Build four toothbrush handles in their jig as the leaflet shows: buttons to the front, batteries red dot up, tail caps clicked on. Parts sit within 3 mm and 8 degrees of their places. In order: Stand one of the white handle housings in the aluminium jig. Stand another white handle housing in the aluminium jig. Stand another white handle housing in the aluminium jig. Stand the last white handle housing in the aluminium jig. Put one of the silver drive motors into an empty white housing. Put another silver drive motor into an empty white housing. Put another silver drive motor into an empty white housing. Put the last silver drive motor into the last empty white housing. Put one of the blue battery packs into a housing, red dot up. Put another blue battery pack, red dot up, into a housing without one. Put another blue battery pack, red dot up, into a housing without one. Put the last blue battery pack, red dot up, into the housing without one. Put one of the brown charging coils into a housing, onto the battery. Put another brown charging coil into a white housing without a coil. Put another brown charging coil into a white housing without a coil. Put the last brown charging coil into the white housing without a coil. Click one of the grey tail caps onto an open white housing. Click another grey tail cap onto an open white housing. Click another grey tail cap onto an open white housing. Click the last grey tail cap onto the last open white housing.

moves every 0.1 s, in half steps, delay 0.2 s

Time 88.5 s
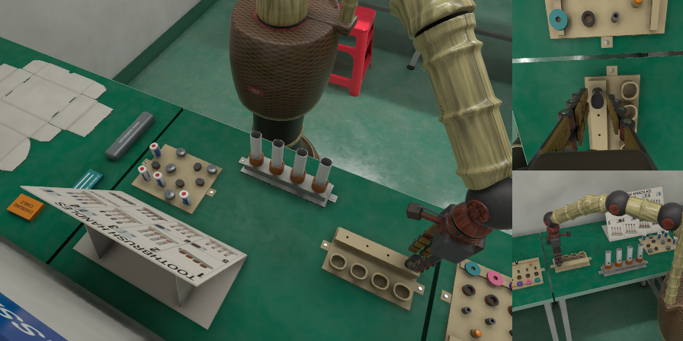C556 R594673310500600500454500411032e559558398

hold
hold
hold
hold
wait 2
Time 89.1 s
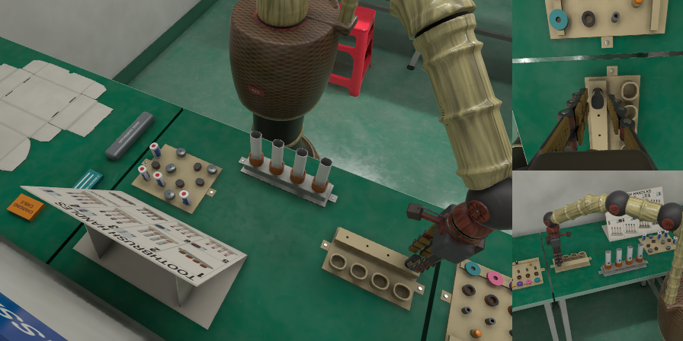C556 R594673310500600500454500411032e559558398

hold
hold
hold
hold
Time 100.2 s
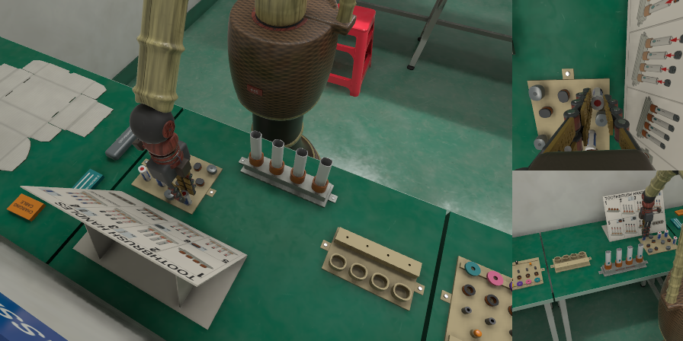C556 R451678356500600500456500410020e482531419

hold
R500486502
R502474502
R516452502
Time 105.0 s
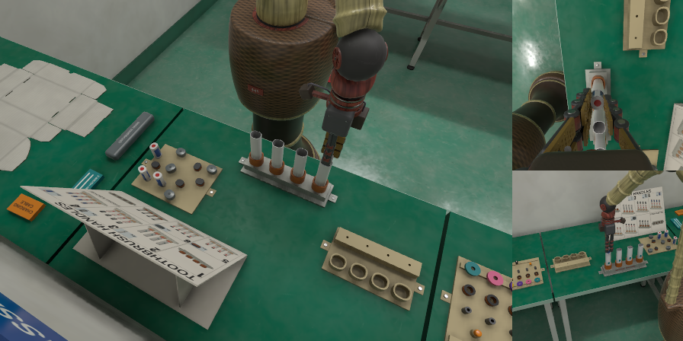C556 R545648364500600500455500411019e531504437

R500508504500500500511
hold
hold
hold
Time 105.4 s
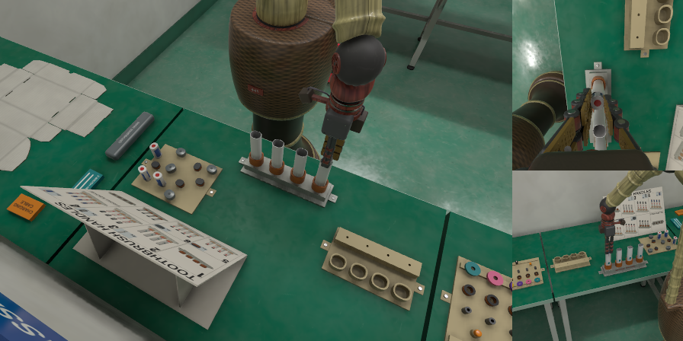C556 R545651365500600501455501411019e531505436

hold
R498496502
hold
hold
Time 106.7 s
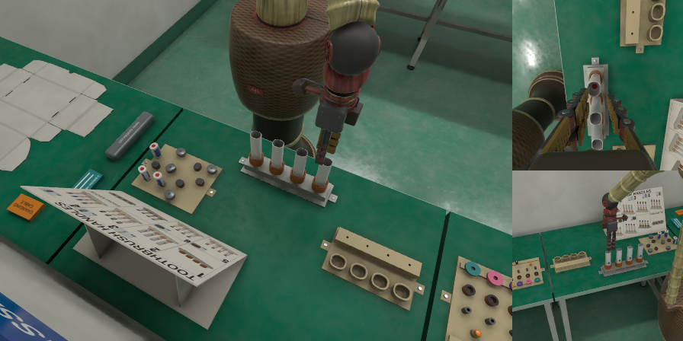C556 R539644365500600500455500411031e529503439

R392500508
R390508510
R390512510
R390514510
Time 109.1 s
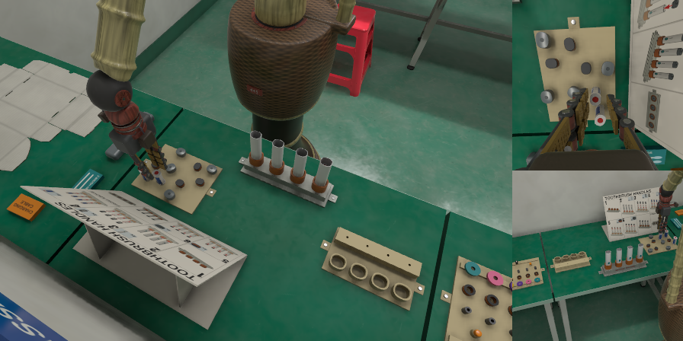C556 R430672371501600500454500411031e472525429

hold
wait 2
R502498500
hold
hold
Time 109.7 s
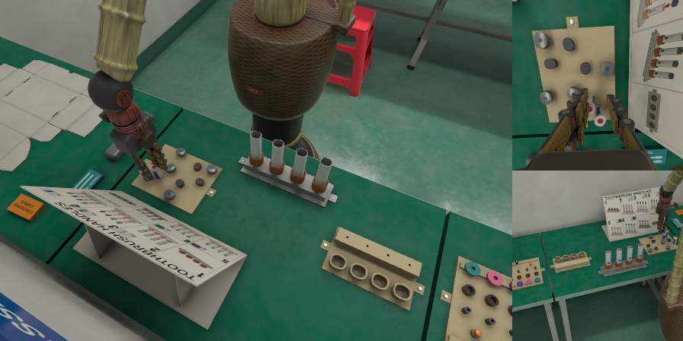C556 R430672371500600500453500412031e472525429

hold
R498496510
R492498518500504500500
R486502530500508500500
R481508538502510500500
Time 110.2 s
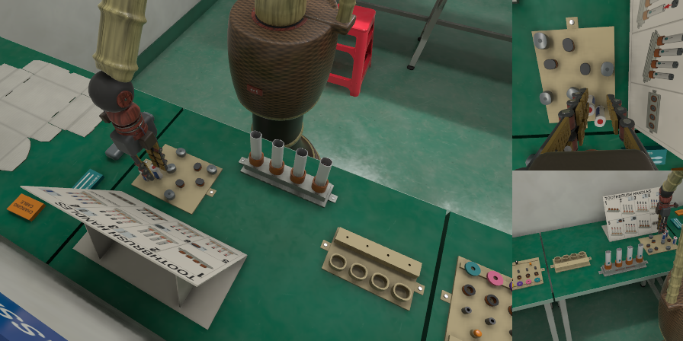C556 R430672371500600500453500411031e472525429

R486520530
R494528516500504500500
R500524506
R500514502
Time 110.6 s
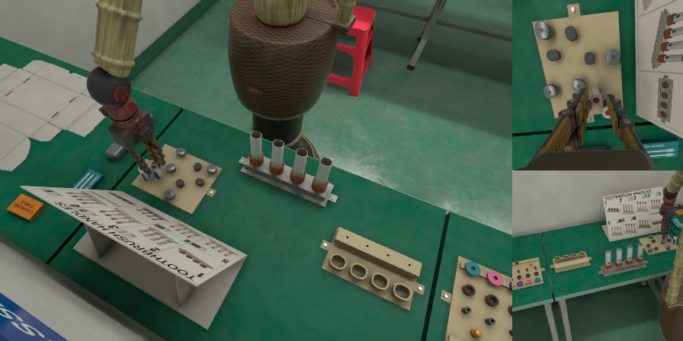C556 R427674377500600500449500414031e469526431

R502504502
hold
hold
R500496502500500502478
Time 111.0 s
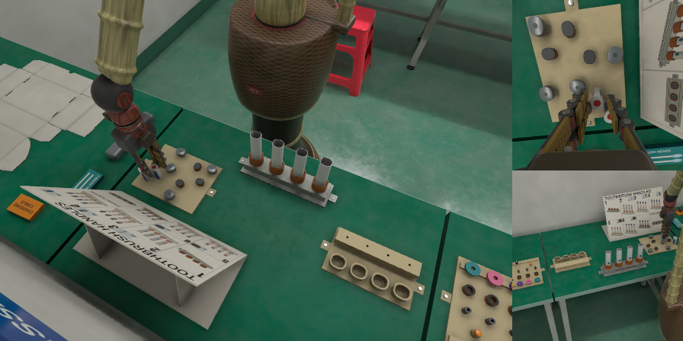C556 R427679377500600500448500415031e468528430

hold
hold
hold
hold
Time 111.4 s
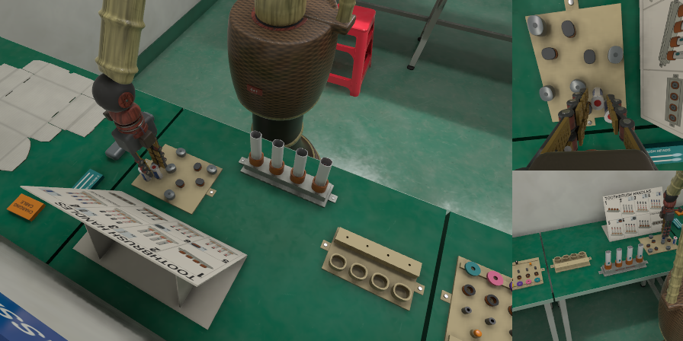C556 R427678377499600500448500415030e468528430

hold
hold
hold
hold
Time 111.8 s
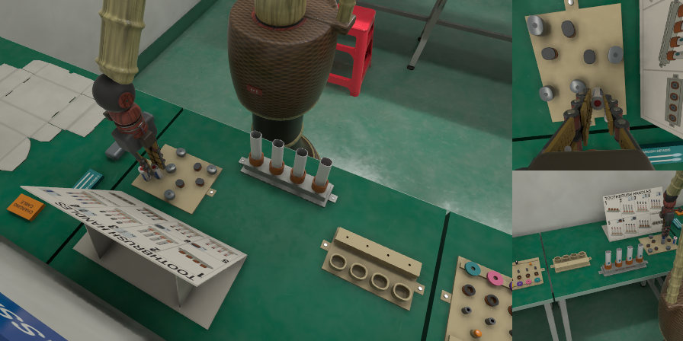C556 R427678377499600500448500415020e468528430

hold
R500486502
R502474502
R502448502
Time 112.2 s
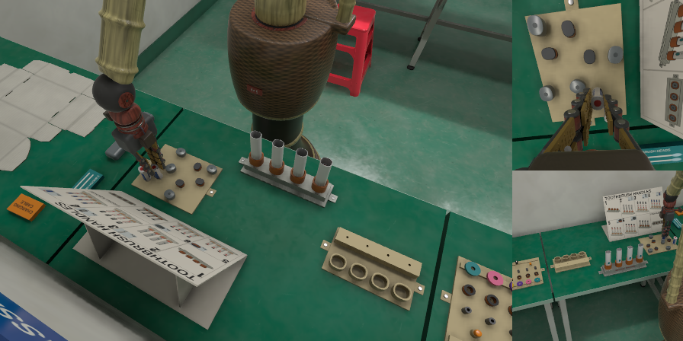C556 R427678377499600500448500415019e468528430

R504428502
R508402500
R518392500
R526384498500498498500
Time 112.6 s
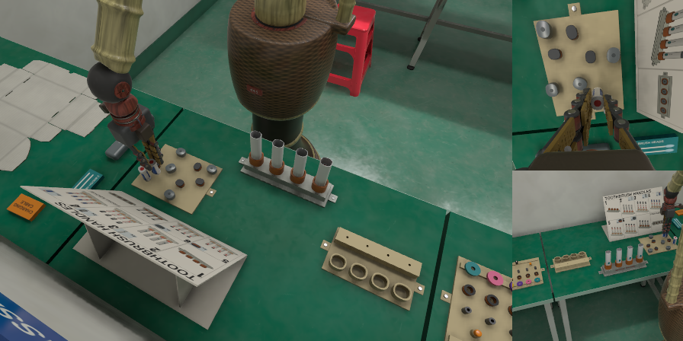C556 R427667377499600500448499415019e473519435

R534384498
R544388499
R554394499
R564398497
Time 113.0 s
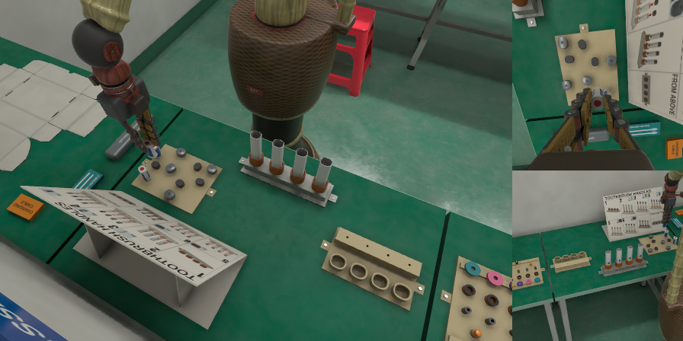C556 R432648377499600499449499414019e480509441

R574406497
R584414495502498498500
R590420495
R596430495
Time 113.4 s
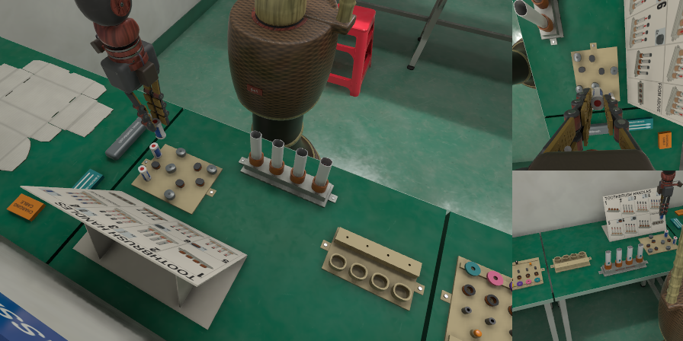C556 R444627377499600499449499414019e491498450

R602438495
R606446496
R608452496500498498500
R612460498
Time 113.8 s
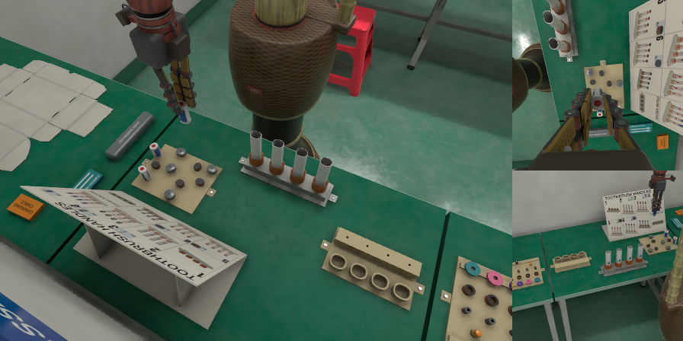C556 R464613375499600500449499414019e502491458

R614468496
R616474496
R616482496
R616494496498498498500
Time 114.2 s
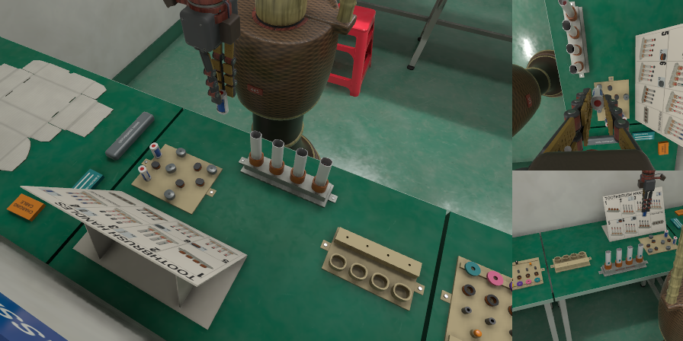C556 R486605374499600500450499413019e511487464

R614510496
R604528498
R592544497
R574564499
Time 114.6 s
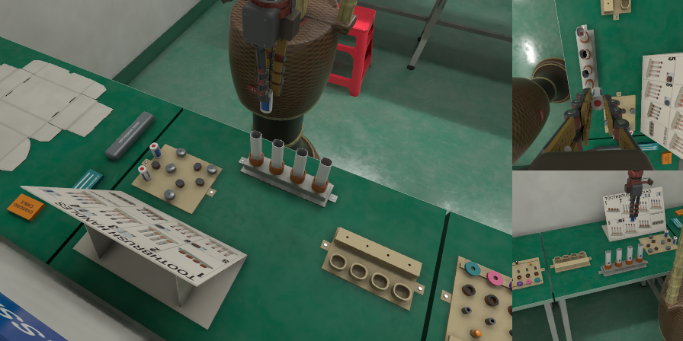C556 R510604373499600499451499413019e518487466

R560580499
R542592501
R528596502
R516586504
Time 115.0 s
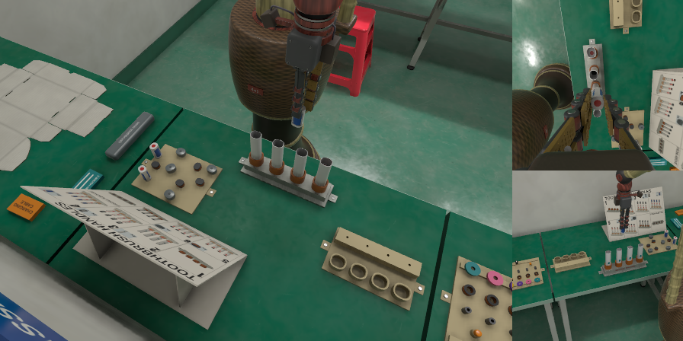C556 R526617372499600499451499413019e522490460

R508570504
R502546504
R500528504
hold
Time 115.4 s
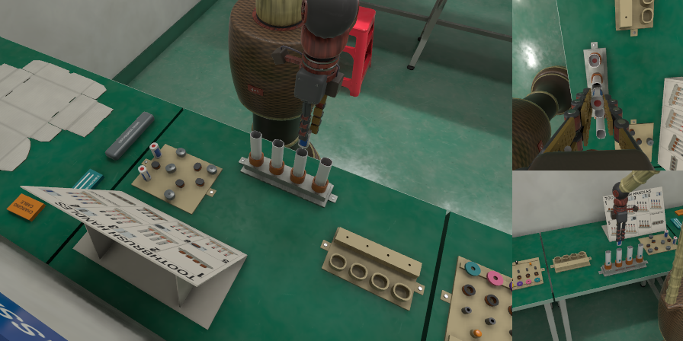C556 R530634371500600500451499413019e524495450

R500500504
hold
hold
hold
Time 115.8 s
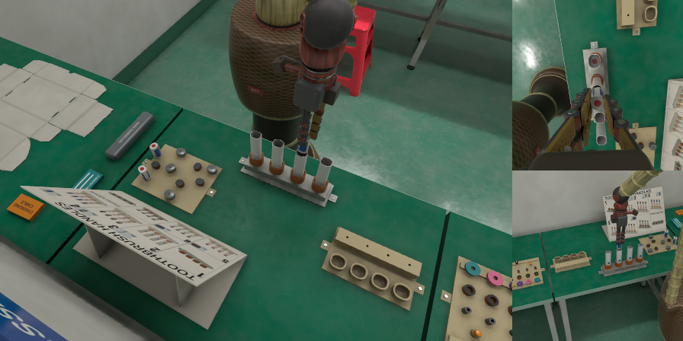C556 R530638372500600499451499413019e524497448

hold
R498498504
hold
R498496504
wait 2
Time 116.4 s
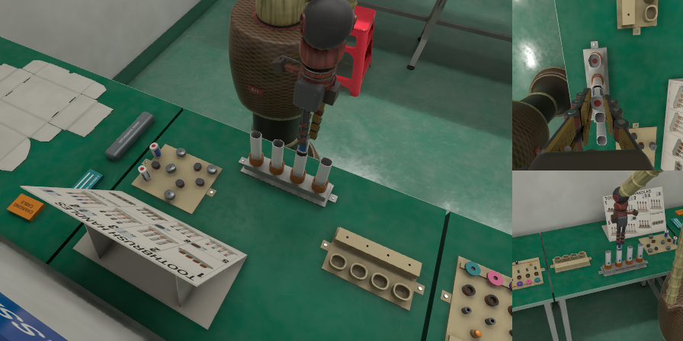C556 R530638372500600499451499413019e524497448

hold
R498500502500498500500
R498504502500496500500
R500508504
R500508504500498500500
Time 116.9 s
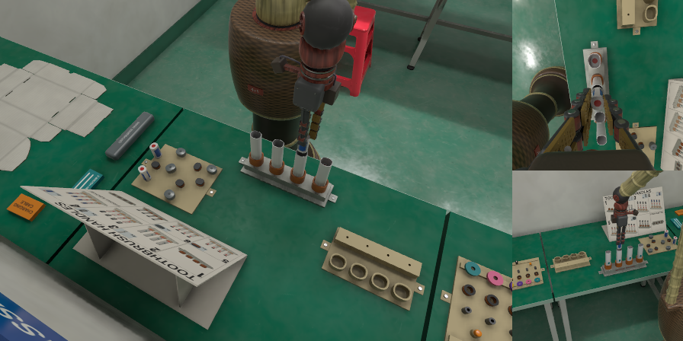C556 R530638372500600499451499413019e524497448

R500508504
R498506502
R498508502
R500508502
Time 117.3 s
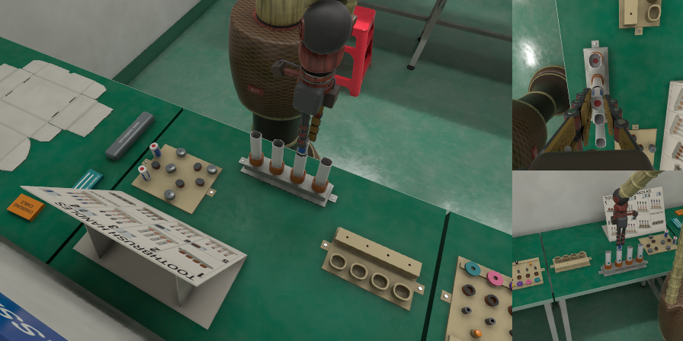C556 R530641372500600500453499412019e524498447

R500506504
R500506504
R498506504
R498508504
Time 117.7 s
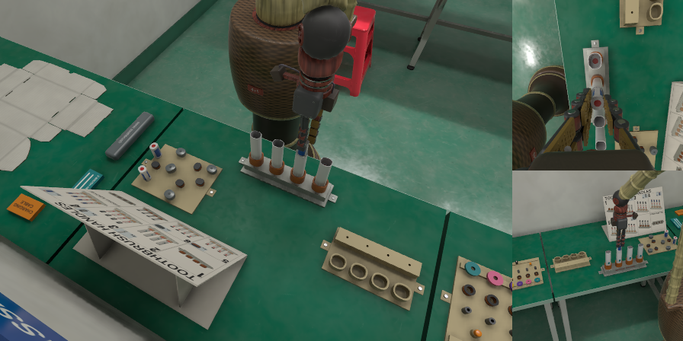C556 R530643372500600500453499412019e524499445

R500506502
R500508502
R500506502
R500508504
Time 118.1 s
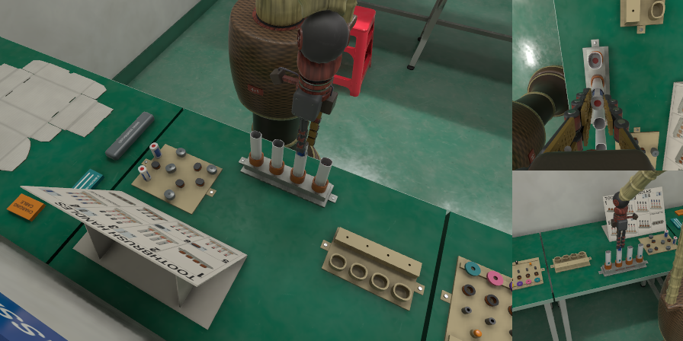C556 R530645372500600500453499412019e524500444

R500506504
R498508504
R498506502
R498508504
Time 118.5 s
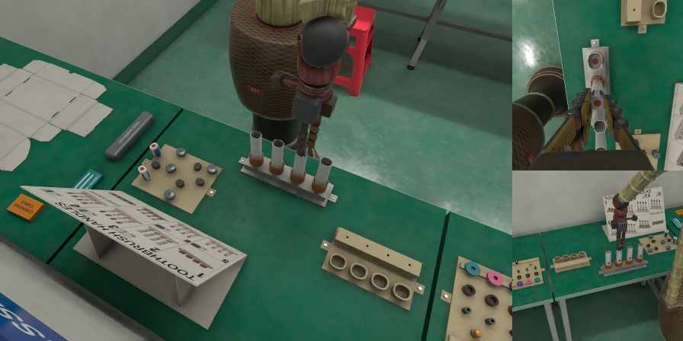C556 R530647372500600499453499412019e524501443

R500506502
R500506502
R500504502500500500511
hold
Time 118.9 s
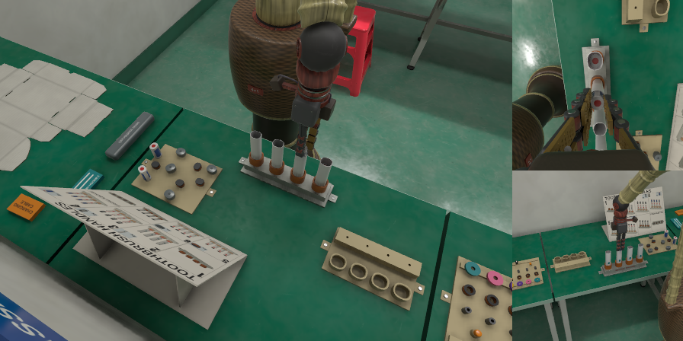C556 R530650372500600500453500412019e524502441

hold
hold
hold
hold
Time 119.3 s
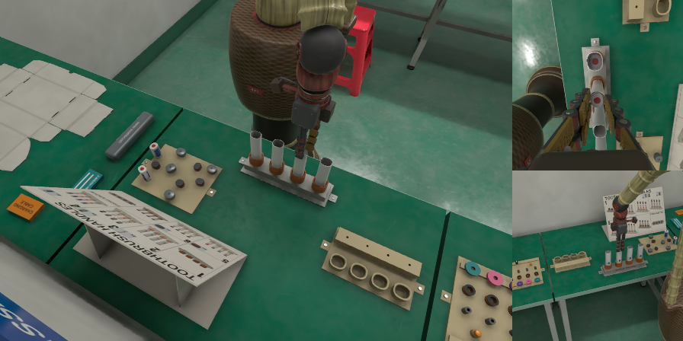C556 R530651372500600500453500412026e525502441

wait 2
R498486502
R494476504
R476464504
R454462505500502500500
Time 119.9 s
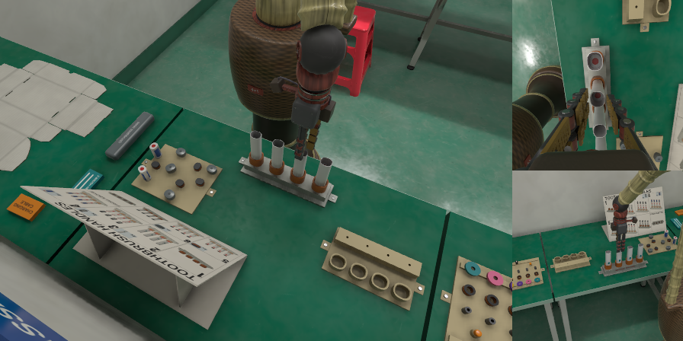C556 R530650372500600500453500412031e524502441

R424468507500504500500
R400482507500508500500
R386496506500512500500
R384506506500514502500
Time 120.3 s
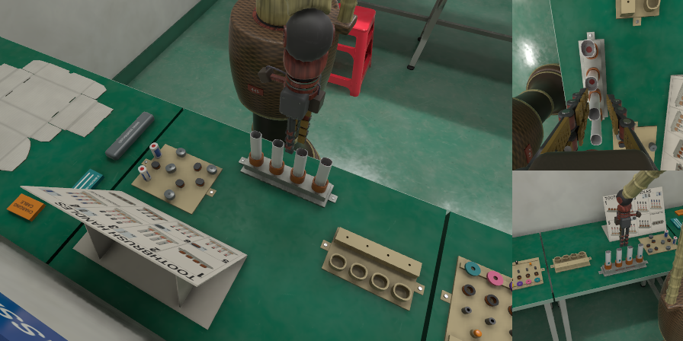C556 R521644372500600499452499412031e520499445

R384512508500514502500
R384514508500514502500
R384516508500514502500
R384518506500514502500
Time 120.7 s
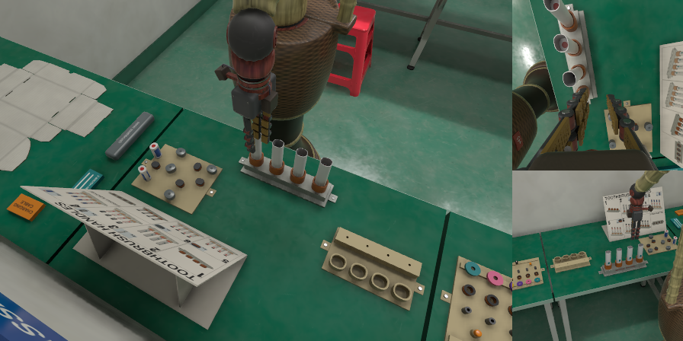C556 R498645373501600499444500417031e511500445

R384518506500514502500
R384518506500514502500
R384518508500514502500
R384518508500514502500
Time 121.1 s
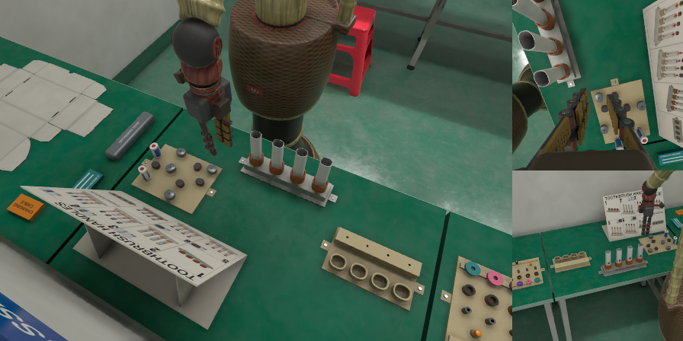C556 R474649374501600500436500423031e499503442

R384522506500514504500
R384524506500514504500
R386528506500514502500
R388532506500514502500
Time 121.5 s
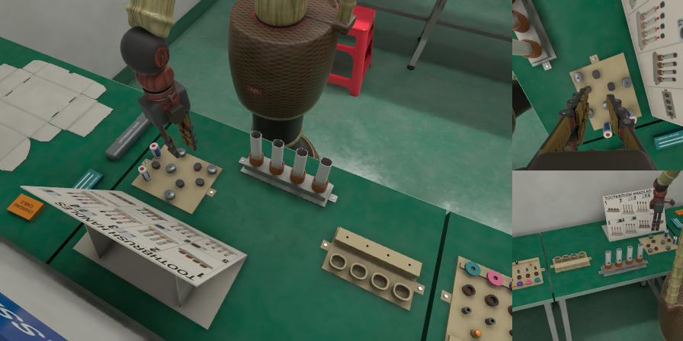C556 R450653375501600500429501430031e487509439

R396542506500512502500
R410548507500510502500
R436554505
R462552503498502504500
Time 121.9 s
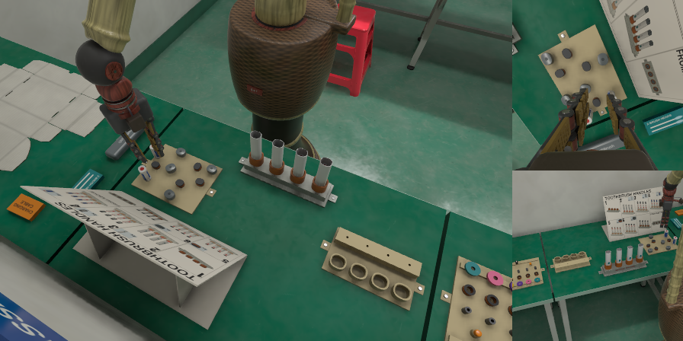C556 R428660376501600500423501437031e473518435

R486540502
R498524500
R502510500
hold
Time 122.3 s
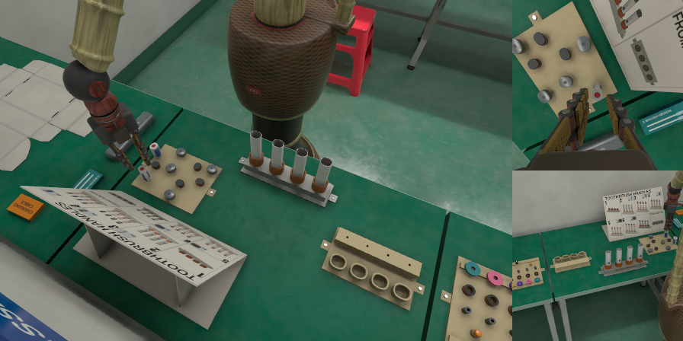C556 R418671376501600500421501439031e466526433

hold
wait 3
R504496500
hold
hold
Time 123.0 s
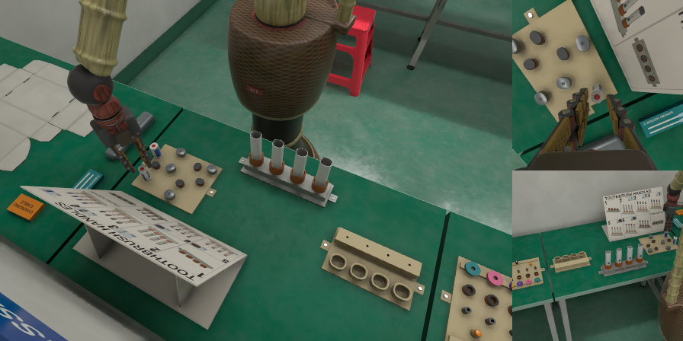C556 R418672376500600500421500439031e466527432

hold
R500504502500502500500
R500512502
R502524502
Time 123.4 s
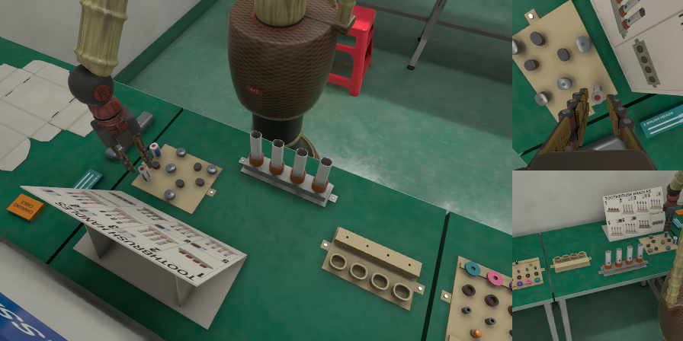C556 R418672376500600500421500439031e466527432

R502528502
R502524502
R500512502500500500500
hold
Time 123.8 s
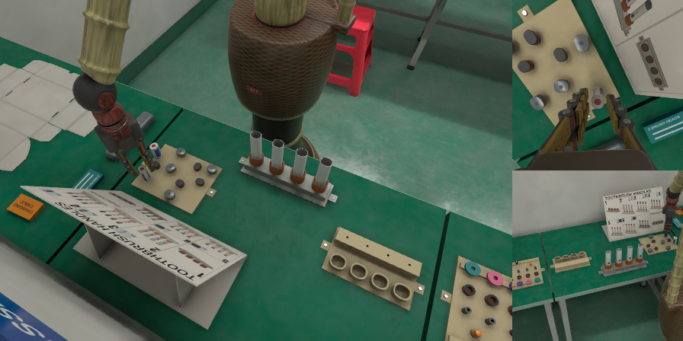C556 R418678376500600500421500439031e464530430

hold
R502496502500500500478
hold
hold
hold
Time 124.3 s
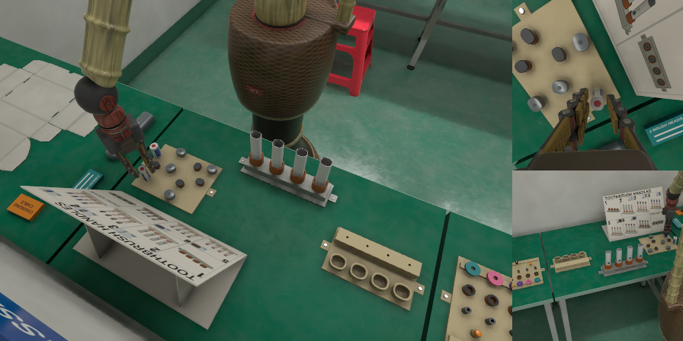C556 R418679376500600500421500439031e464532430

hold
hold
hold
hold
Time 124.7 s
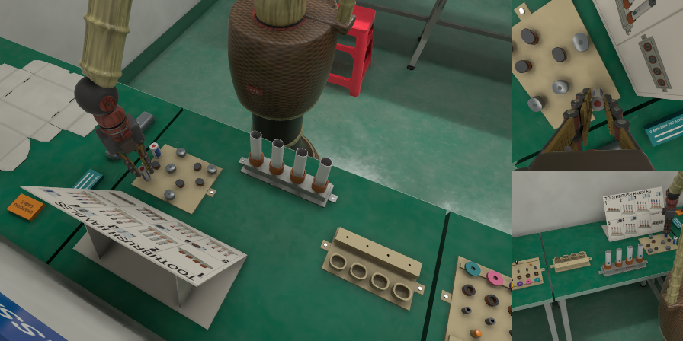C556 R418679376500600500421500439020e464532430

hold
hold
R500488502
R504476502
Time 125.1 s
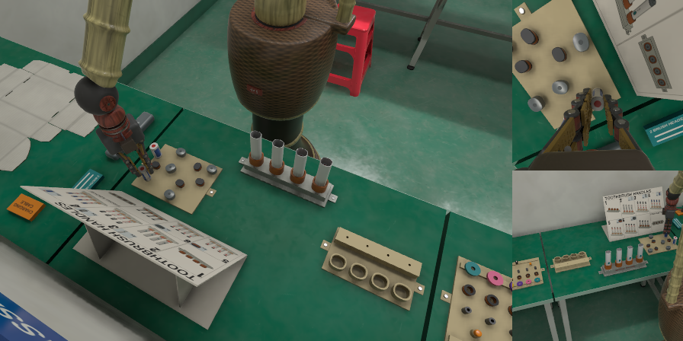C556 R418679376500600500421500439019e464532430

R514456502
R530442502500498500500
R554432503500494500500
R576430503500492500500
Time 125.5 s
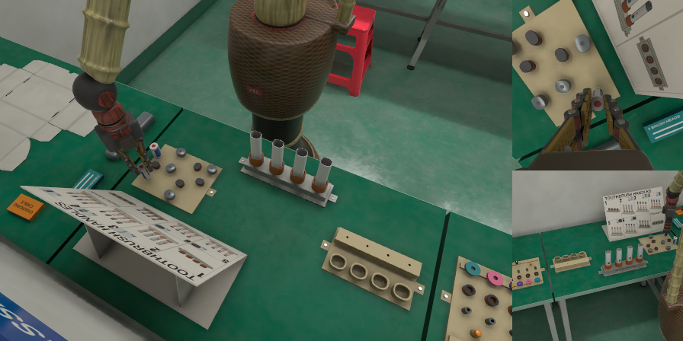C556 R419675376500600500421500439019e465529431

R590434503500488500500
R596438503500486498500
R600446505502486498500
R600450503502486498500
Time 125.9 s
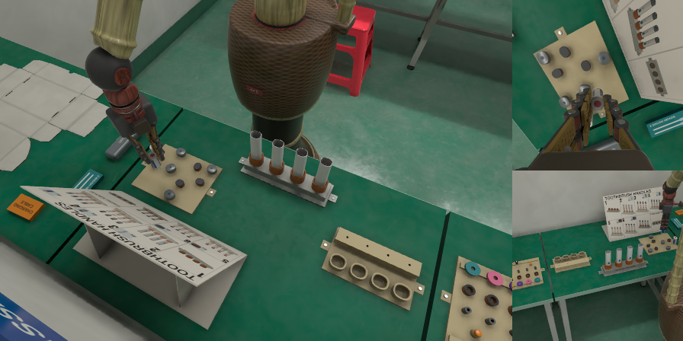C556 R433662376499600499424499435019e476516436

R602452505502484498500
R604452506500484498500
R604452506500484498500
R604454506500486498500
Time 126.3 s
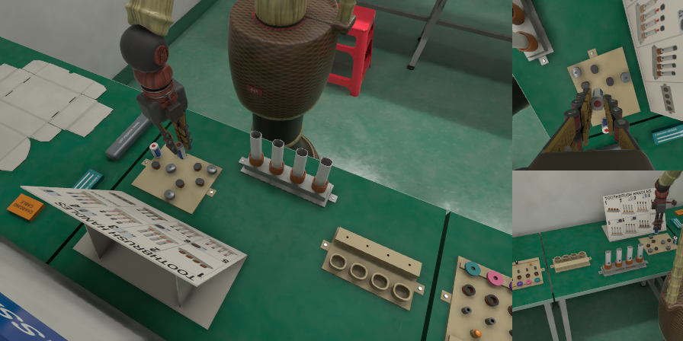C556 R453652377499600500431499428019e489507441

R602454505500486496500
R602454505500484496500
R602456503500484498500
R604458504502486498500
